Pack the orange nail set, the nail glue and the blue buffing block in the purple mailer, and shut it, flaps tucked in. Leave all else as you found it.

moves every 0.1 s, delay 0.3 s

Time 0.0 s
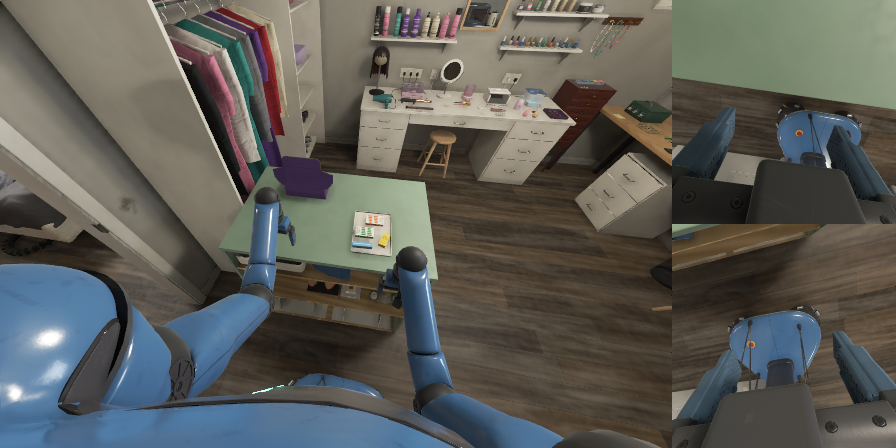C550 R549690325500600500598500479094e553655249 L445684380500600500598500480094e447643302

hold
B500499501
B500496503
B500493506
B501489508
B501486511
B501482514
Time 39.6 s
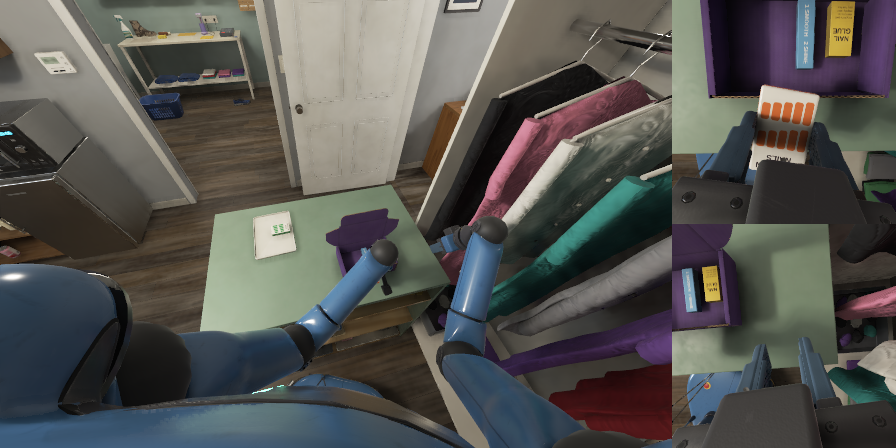C550 R588666358488591539595500531030e569647268 L531687347498596528600500506054e475649278

B503494511
B507486529
B512478544
L503501502499500500500 B514475550
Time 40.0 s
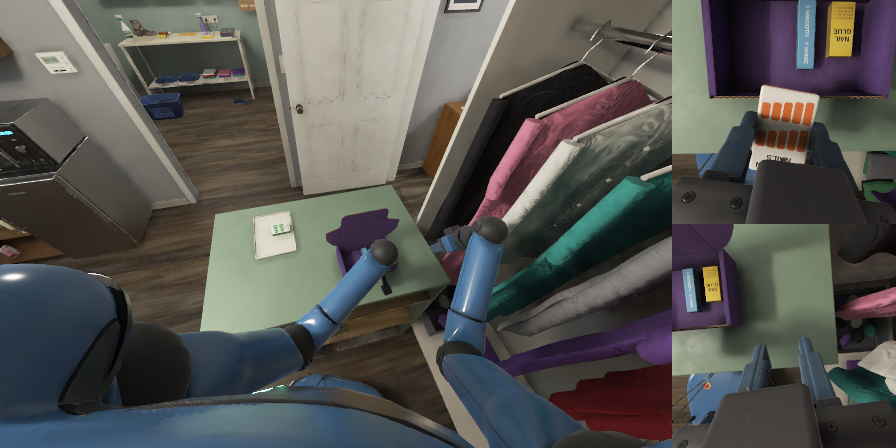C550 R588665358488591539595500531030e569647269 L531686347498596528600500506054e475649278

B513477546
B509483533
B504492515
R495497497500500500500
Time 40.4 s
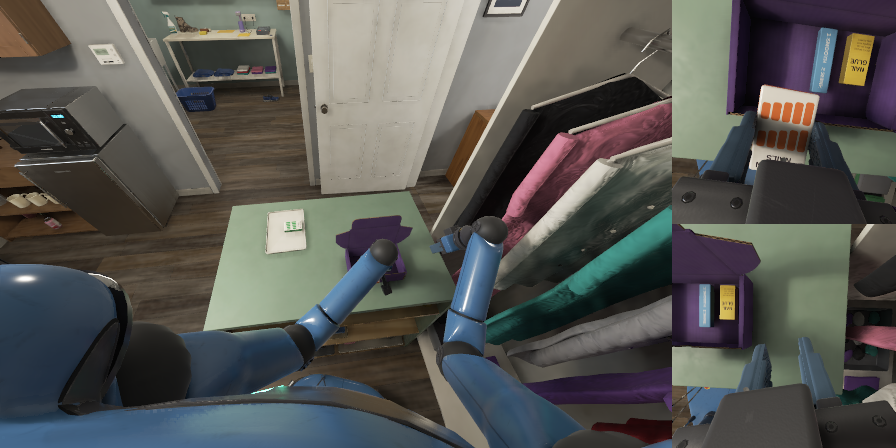C550 R588666358487591539595500531030e568647268 L530687347498596527600500506054e474649278

hold
hold
hold
hold
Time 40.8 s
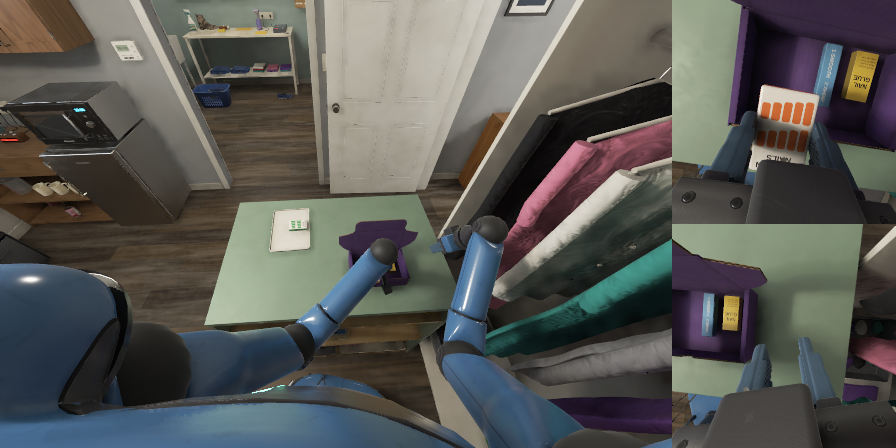C550 R588666358487591539595500531030e569647269 L531686347498596527600500506054e475649278

hold
hold
hold
hold
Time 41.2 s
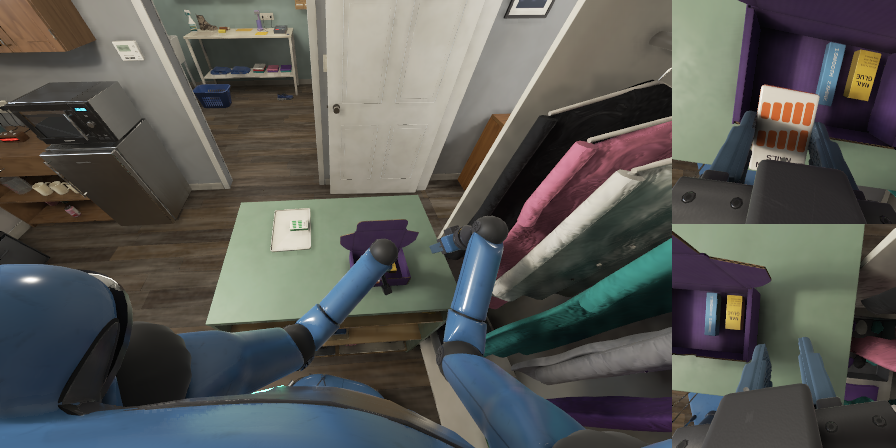C550 R588666358487591539595500531030e568647268 L530687347498596527600500506054e474649278

L498501505
L499504513
L499508524
L497512530
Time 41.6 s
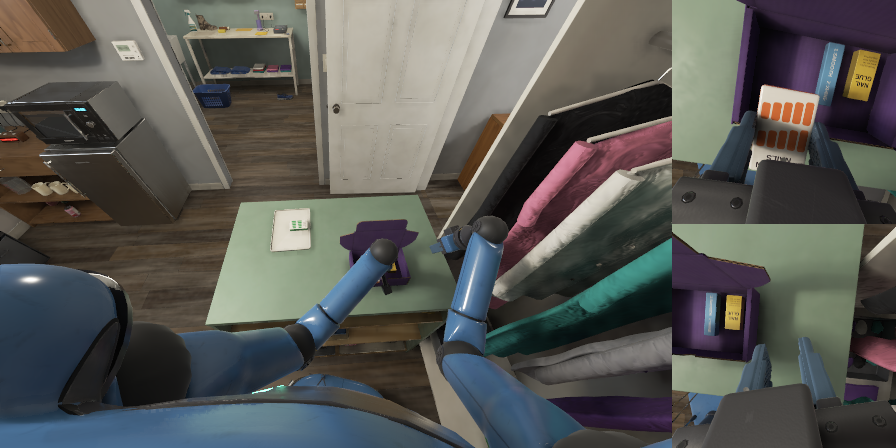C550 R588665358487591539595500531030e569647269 L531687348498596527600500506054e476649279

L497518528
L497525521501501499500
L497529513
L499530507
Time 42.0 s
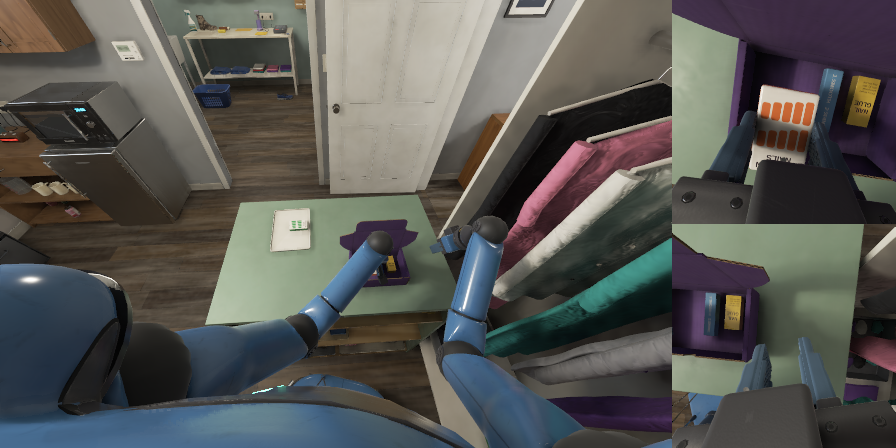C550 R588666358487591539595500531030e568647268 L529693359498596527600500506054e477646285

L500526504
L500520502
L500512501
L500506500500500500510
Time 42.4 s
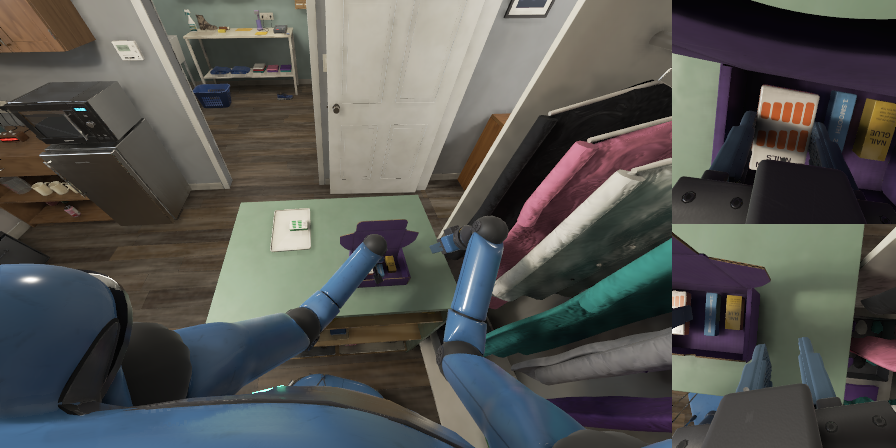C550 R588666358487591539595500531030e569647269 L529705364499596527600500505054e478645287

L500503499
L500502499
hold
hold
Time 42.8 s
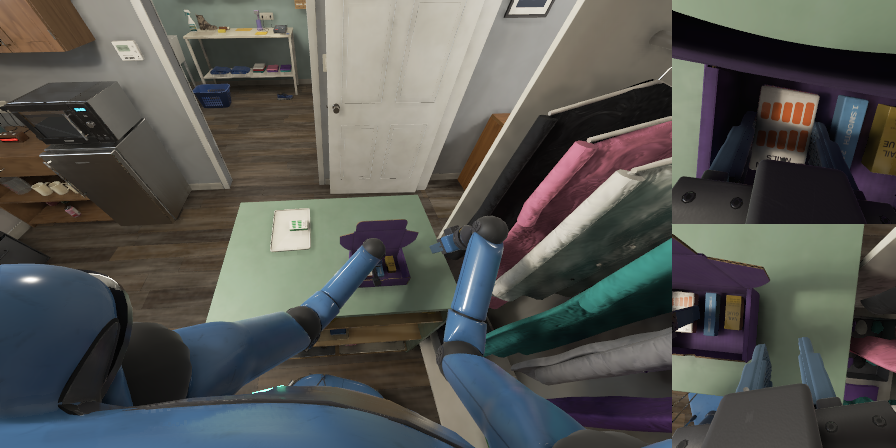C550 R588666358487591539595500531030e569647268 L529709364499596527600500505054e478645287

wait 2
L499496500
L499490499
L500482497
L500475494
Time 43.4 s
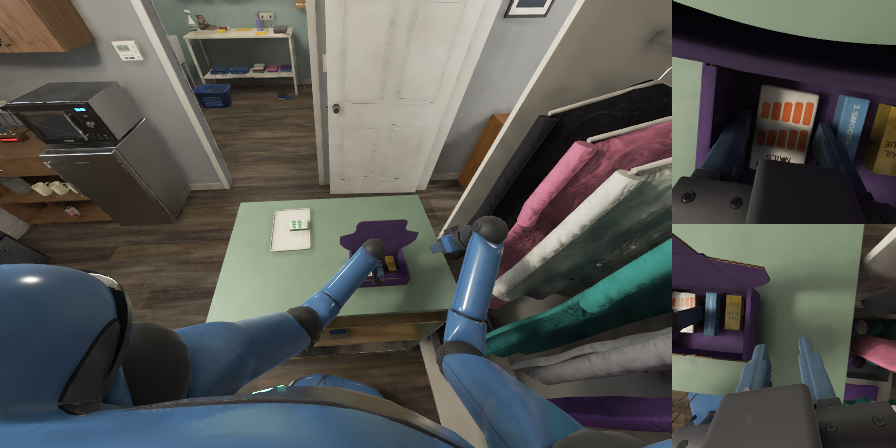C550 R588666358487591539595500531030e569647268 L529709364499596527600500505064e477645287

L500469489
R500500500500499500500 L500465485500503501466
R499500500501496499500 L497467484501509502500
R497499500501491497500 L493470486502515503500
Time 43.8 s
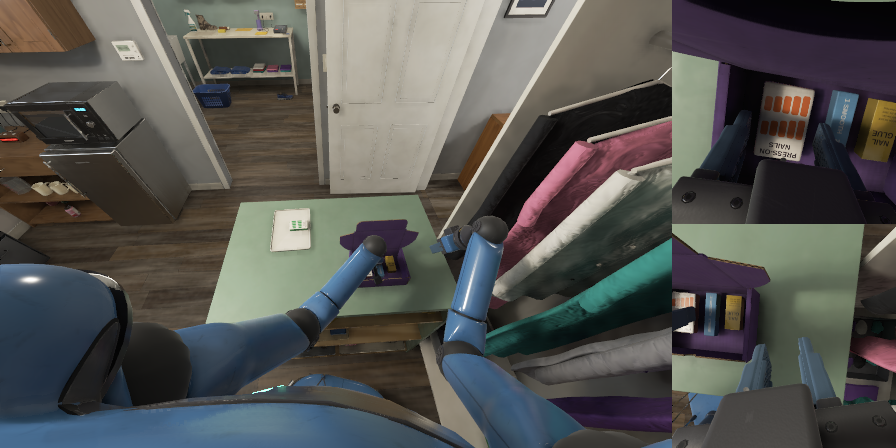C550 R588666358487591539595500531030e569647268 L529700362499596528600500505064e476646285

R493499500502483495500 L489476491503522504500
R491499500504476494500 L486481497504527505500
R490499500504471492500 L484483499504530506500
R489499501504469491500 L484483500504532507500
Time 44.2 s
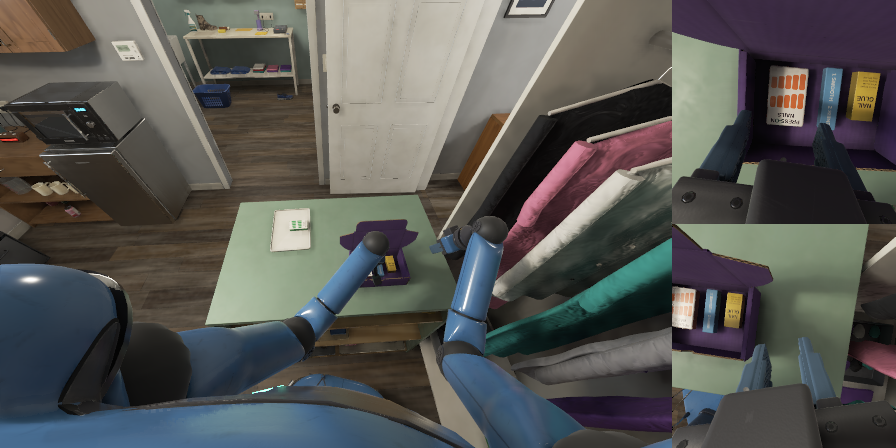C550 R587666358486591538591497541030e569647269 L527686356501595530599503487058e473649280

R489499501505468492500 L484484500504532507500
R489500500505468492500 L485485500504531506500
R489499500505468491500 L485484500504531506500
R489499501504468491500 L484484499504532506500
